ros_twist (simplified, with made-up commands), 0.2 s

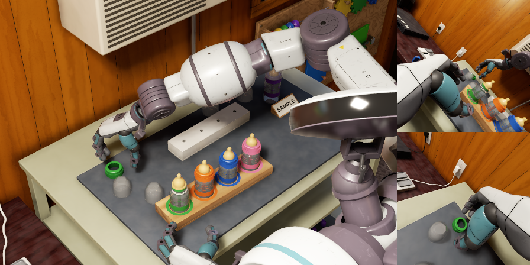R 857 7 86, -1 0 -100, 90 44 -1, 71, tips 21 12 153, 30 103 154, 6 104 155. L 522 35 93, 70 -68 -22, -69 -72 0, 69, tips 21 -13 154, 30 -102 154, 6 -103 155. Base. Camera -217 691 1269, 56 -51 -66, -67 -74 1

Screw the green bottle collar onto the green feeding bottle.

right_twist: {linear: {x: 0.100, y: 0.015, z: -0.067}, angular: {x: -0.01, y: 0.00, z: 0.07}}
right_gripper: {position: 0.071}
right_thumb: {thumb_x: 0.000, thumb_y: 0.000, thumb_z: 0.000}
right_index: {index_x: 0.000, index_y: 0.000, index_z: 0.000}
right_middle: {middle_x: 0.000, middle_y: 0.000, middle_z: 0.000}
left_twist: {linear: {x: 0.000, y: 0.000, z: 0.000}, angular: {x: 0.00, y: 0.00, z: 0.00}}
left_gripper: {position: 0.069}
left_thumb: {thumb_x: 0.000, thumb_y: 0.000, thumb_z: 0.000}
left_index: {index_x: 0.000, index_y: 0.000, index_z: 0.000}
left_middle: {middle_x: 0.000, middle_y: 0.000, middle_z: 0.000}
cmd_vel: {linear: {x: 0.000, y: 0.000}, angular: {z: 0.00}}
